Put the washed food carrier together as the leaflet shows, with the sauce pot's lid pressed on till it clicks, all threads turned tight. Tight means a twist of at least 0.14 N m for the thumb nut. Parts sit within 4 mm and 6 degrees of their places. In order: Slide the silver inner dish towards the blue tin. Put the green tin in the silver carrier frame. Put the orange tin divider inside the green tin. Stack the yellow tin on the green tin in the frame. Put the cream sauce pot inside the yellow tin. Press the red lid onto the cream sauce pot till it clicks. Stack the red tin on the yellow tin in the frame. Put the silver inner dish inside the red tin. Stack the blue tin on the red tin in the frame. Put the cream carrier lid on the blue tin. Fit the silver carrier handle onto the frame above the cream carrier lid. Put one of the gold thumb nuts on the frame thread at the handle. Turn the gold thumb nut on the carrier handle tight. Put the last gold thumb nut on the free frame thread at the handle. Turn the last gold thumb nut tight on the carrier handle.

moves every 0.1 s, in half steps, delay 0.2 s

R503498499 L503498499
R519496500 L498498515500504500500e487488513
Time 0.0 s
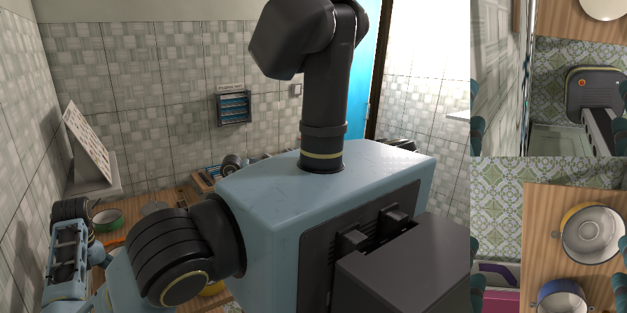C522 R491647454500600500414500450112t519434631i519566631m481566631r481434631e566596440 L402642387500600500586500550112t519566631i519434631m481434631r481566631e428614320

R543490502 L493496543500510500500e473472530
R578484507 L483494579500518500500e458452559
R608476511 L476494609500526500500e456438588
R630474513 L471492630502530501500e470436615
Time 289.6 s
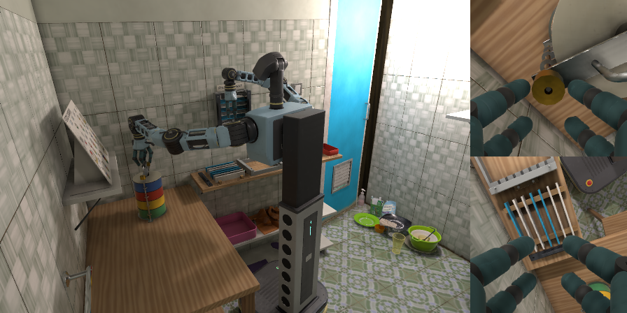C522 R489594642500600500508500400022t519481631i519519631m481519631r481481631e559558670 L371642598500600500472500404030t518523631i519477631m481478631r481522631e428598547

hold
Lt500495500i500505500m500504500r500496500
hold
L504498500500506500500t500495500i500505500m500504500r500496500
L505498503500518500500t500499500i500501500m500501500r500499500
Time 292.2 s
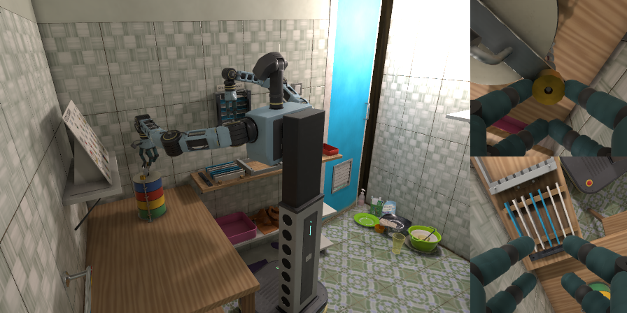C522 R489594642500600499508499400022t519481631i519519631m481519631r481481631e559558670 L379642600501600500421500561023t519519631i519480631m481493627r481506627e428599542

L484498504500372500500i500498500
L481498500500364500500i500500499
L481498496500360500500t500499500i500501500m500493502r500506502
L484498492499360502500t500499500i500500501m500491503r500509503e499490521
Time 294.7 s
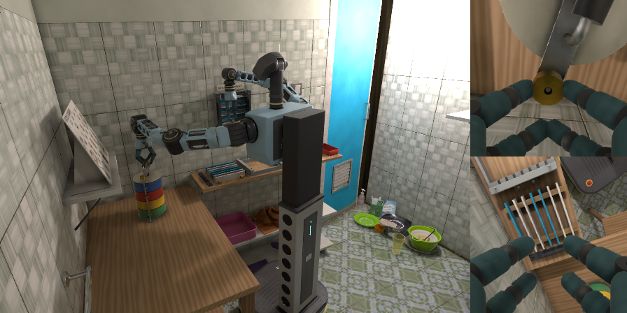C522 R489594642500600499508499400022t519481631i519519631m481519631r481481631e559558670 L374642601500600500404500471019t519517630i519482630m481495626r481505626e428599547

Lt500478490i500533482m500519488r500481488
Lt500479491i500532483m500518489r500482489
Lt500480492i500531485m500517491r500483490
Li500530485m500516491
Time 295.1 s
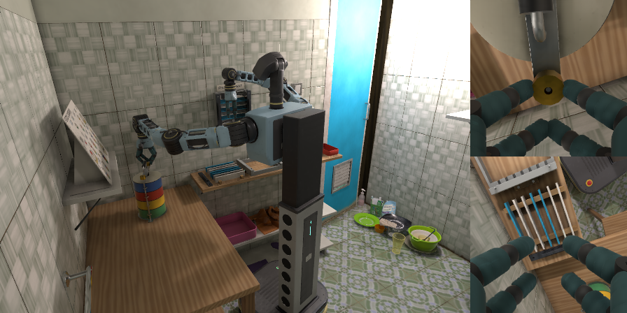C522 R489594642500600499508499400022t519481631i519519631m481519631r481481631e559558670 L375642601500600500400500496020t519518630i519482630m481495626r481505626e428598546

L504496500500496500500t500490497i500516494m500508496r500491496
L503496499500492500500t500500499i500500499m500500499r500500499
L501496498499470502500t500502500i500498500m500498500r500502500
L495498497499440502500t500503500i500496500m500497500r500504500
L491498495499412502500i500498500
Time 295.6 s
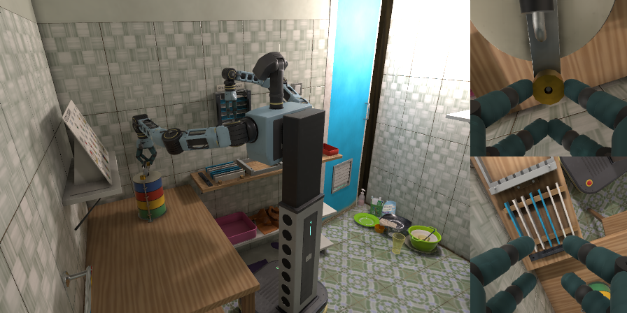C522 R489594642500600499508499400022t519481631i519519631m481519631r481481631e559558670 L375642601500600500400500491024t519520630i519479630m481493627r481506627e428598546

L490498494500398500500
L490498489500390500500i500501500m500499500
L491498488500390500500i500501500m500492502r500509502
L493500489499406502500i500500501m500490503r500510503
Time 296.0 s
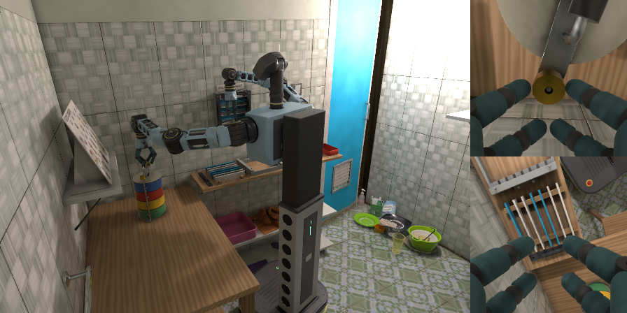C522 R489594642500600499508499400022t519481631i519519631m481519631r481481631e559558670 L373642600500600500418500443028t519522630i519478631m481491627r481509627e428598548

L498498492499440502500i500499500m500491503r500509503
Lt499501500i500499500m500493502r500507502
L504498498500490500500t499501501m500495502
Lm500496501r500504501
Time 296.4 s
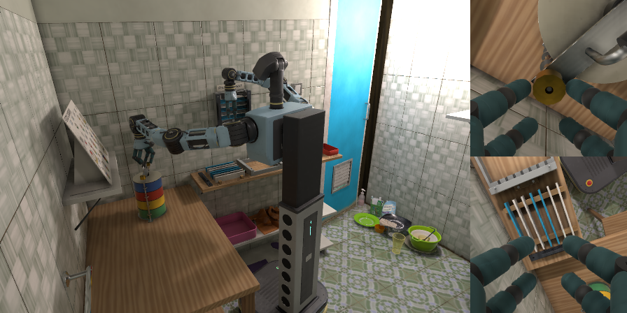C522 R489594642500600499508499400022t519481631i519519631m481519631r481481631e559558670 L372642599500600499447499415028t519522630i519478631m481481630r481519630e428598548

hold
Lt500495500i500504500m500504500r500497501
hold
Lt500495500i500504500r500496500
L504498500500502500500t501500500i500504500m500504500r500495500
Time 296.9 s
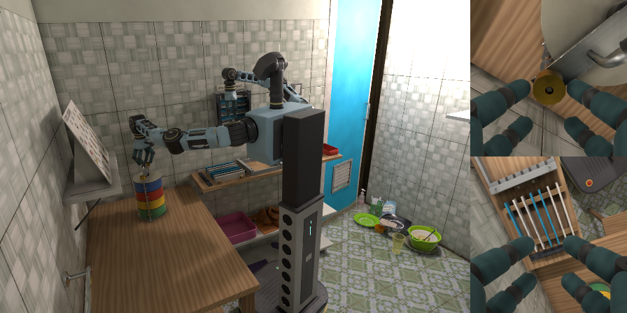C522 R489594642500600499508499400022t519481631i519519631m481519631r481481631e559558670 L372642599500600499448500414026t518521631i519479631m481480631r481521631e428598548

Lt500488495i500517494m500515494r500484493
L504498500t500477489i500533483m500531483r500468483
L504498500500504500500t500468482i500542471m500539472r500461472
L506496501500516500500t500470483m500528479r500472479
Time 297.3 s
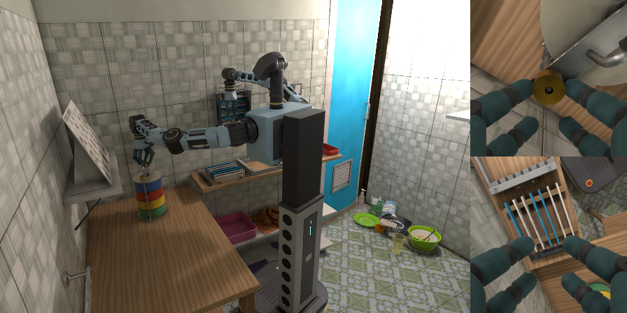C522 R489594642500600499508499400022t519481631i519519631m481519631r481481631e559558670 L372642599500600499448500415021t519519631i519482631m481489628r481510628e428598548

L508496502500530500500t500470484i500542472m500528480
L509496505499538502500m500527480r500473480
L509496505499542502500i500541472
L510496503500542500500
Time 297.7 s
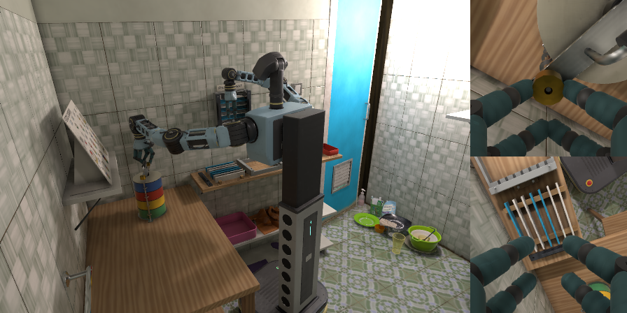C522 R489594642500600499508499400022t519481631i519519631m481519631r481481631e559558670 L372642599501600500440500420019t519517630i519482631m481495626r481505626e428598548

L511496504500544500500t500472485i500541473m500526481r500474481
L511496504500544500500
L511496504500544500500
L512496503500544500500
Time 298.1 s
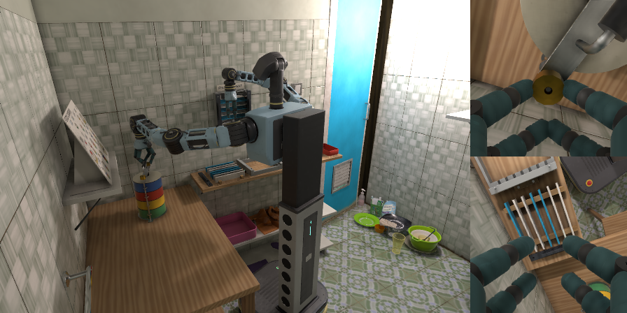C522 R489594642500600499508499400022t519481631i519519631m481519631r481481631e559558670 L373642600500600499423500436019t519517630i519482631m481495626r481505626e428599548

L512496503500542500500
L511496502500534500500
L509496501500526500500
L505498499500498500500
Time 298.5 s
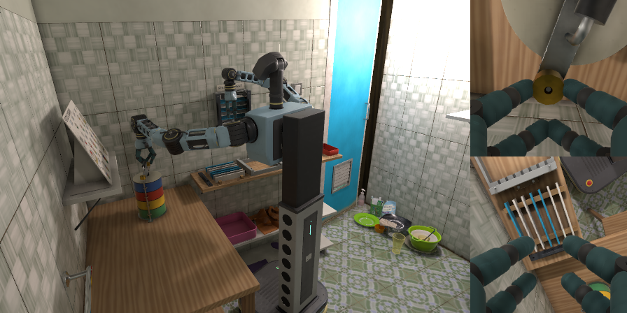C522 R489594642500600499508499400022t519481631i519519631m481519631r481481631e559558670 L374642601500600500410500456019t520517630i519482631m481495626r481505626e428599548

L504498498
hold
hold
hold
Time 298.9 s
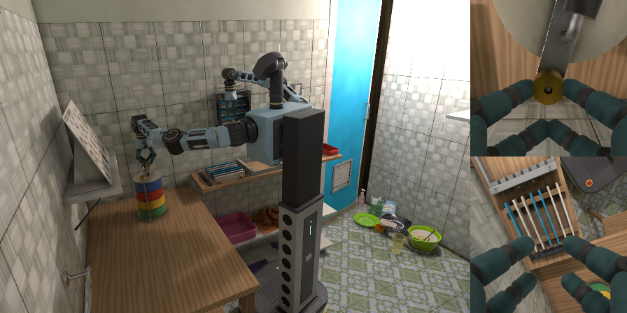C522 R489594642500600499508499400022t519481631i519519631m481519631r481481631e559558670 L374642601500600500409500458019t520517630i519482631m481495626r481505626e428599548

L505496499t499477490i501535480m500522486r500478486
L505492499t500491497i500515495m500509496r500491496
L505482499t500501500i500499500m500499500r500501500
L504466500t500503500i500497500m500497500r500503500
L509444501t500504500i500495500m500496500r500504500
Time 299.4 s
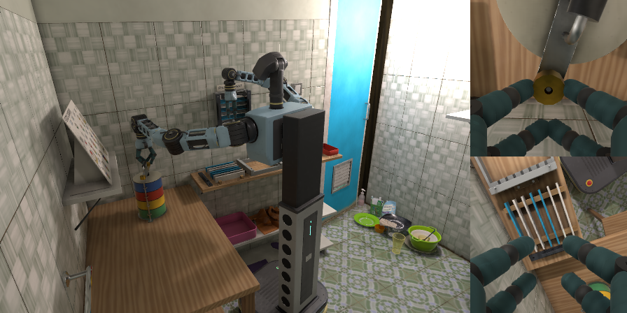C522 R489594642500600499508499400022t519481631i519519631m481519631r481481631e559558670 L374642601500600500410500457021t519519631i519481631m481494627r481506627e428599548

L519430507t500506500i500495499m500489502r500511502
L547434523t500503500i500497500m500487503r500513503
L575446543t499502500m500488503r500513503
L599458557m500491503r500509503
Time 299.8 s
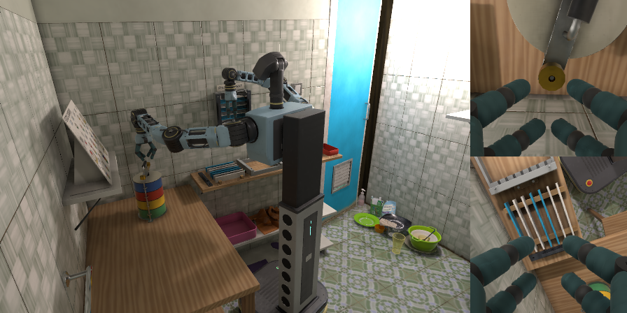C522 R489594642500600500508499400022t519481631i519519631m481519631r481481631e559558670 L376633602500600500410500457032t519524630i519476631m481485628r481515628e428596548

L613466564e501498503
L619468567r500503501e500478504
L621472566e498464511
L621472566m500499500e500458516
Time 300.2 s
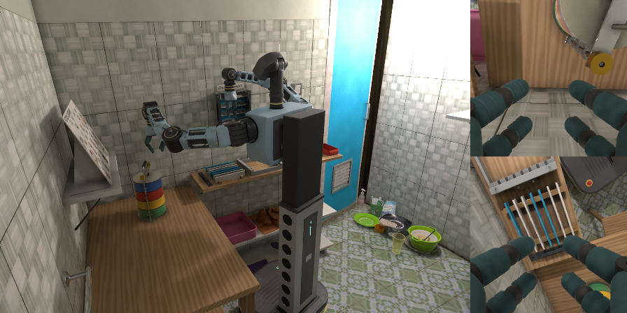C522 R489594642500600499508499400022t519481631i519519631m481519631r481481631e558558670 L392627611499600500410499457032t518524630i519476631m481477631r481523631e428595548

Re500502500 L618474564t500500501m500499500r500501500e503460525
L605476558e506462529
L589480549
L560486532
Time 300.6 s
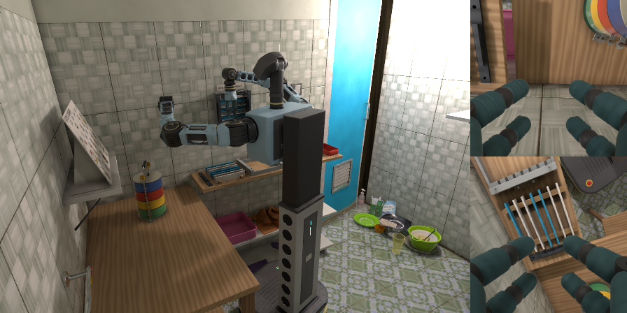C522 R489594642500600499508499400022t519481631i519519631m481519631r481481631e558558670 L410622622499600499410499457032t518524631i519476631m481476631r481524631e428589550

hold
hold
hold
hold
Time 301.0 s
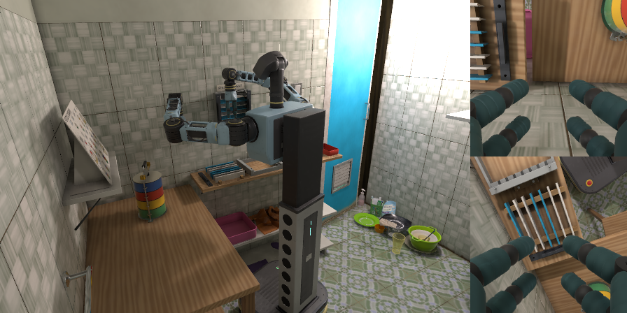C522 R490594642500600499508499400022t519481631i519519631m481519631r481481631e559558670 L417621626500600499410500457032t518524631i519476631m481476631r481524631e429587553

hold
hold
hold
L502500501
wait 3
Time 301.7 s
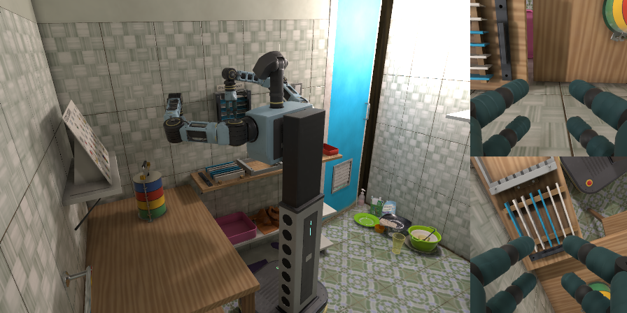C522 R489594642500600499508499400022t519481631i519519631m481519631r481481631e559558670 L417621626500600500410500457032t518524631i519476631m481476631r481524631e429587553

L503498499
hold
hold
hold
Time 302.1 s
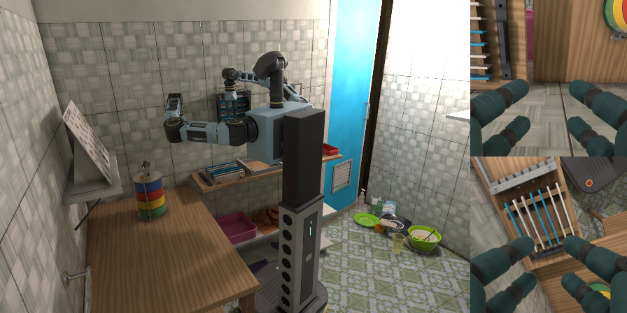C522 R489594642500600499508499400022t519481631i519519631m481519631r481481631e559558670 L417621626500600500410500457032t518524631i519476631m481476631r481524631e429587553

hold
hold
hold
hold
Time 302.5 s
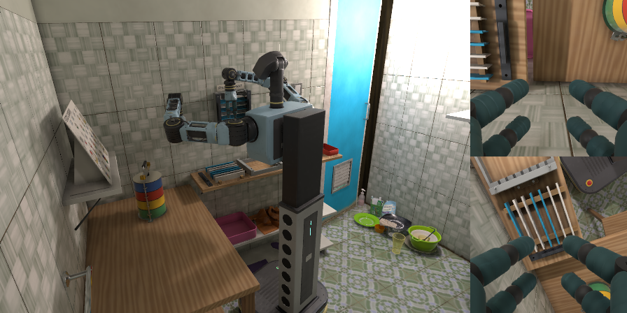C522 R489594642500600499508499400022t519481631i519519631m481519631r481481631e559558670 L417621626500600500410500457032t518524631i519476631m481476631r481524631e429587553

done
